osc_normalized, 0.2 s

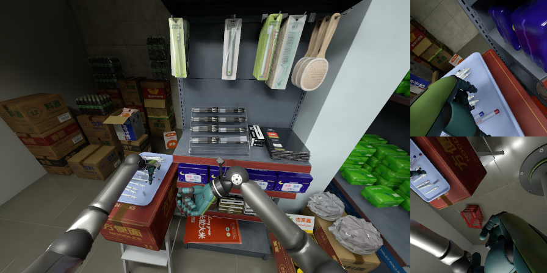R 425 126 1033, -24 97 9, -2 8 -100, 14, tips 17 27 106, 17 68 107, 6 43 74, -10 40 66, -21 39 59. L 700 342 837, 0 0 -100, -100 6 0, 68, tips 15 10 124, 15 -101 125, 6 -43 74, -10 -40 66, -21 -39 59. Camera 139 6 1473, 84 6 -53, 7 -100 0

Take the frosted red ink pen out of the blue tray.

[0.000, 0.000, 0.000, 0.000, 0.000, 0.000, 0.71, 0.000, 0.000, 0.000, 0.000, 0.000, 0.000, 0.000, 0.000, 0.000, 0.000, 0.000, 0.000, 0.000, 0.000, 0.000, 0.000, 0.000, 0.000, 0.000, 0.000, 0.000, -0.46, 0.001, -0.010, 0.004, 0.000, 0.002, -0.002, 0.000, 0.000, 0.000, 0.000, 0.000, 0.000, 0.000, 0.000, 0.000]
